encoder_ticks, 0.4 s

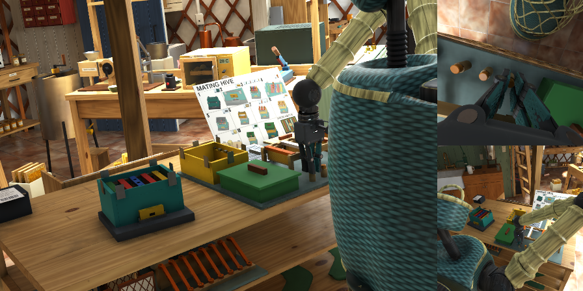R joints 142 36 34 138 -72 -50 78, 491 -159 58, 0 0 -100, 4 100 0, 12. Torso joints 598. Base. Camera -737 1053 654, 78 -56 -28, -60 -79 -10
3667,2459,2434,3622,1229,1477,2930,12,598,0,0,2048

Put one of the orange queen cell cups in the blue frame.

3683,2464,2440,3623,1249,1465,2918,8,598,0,0,2048
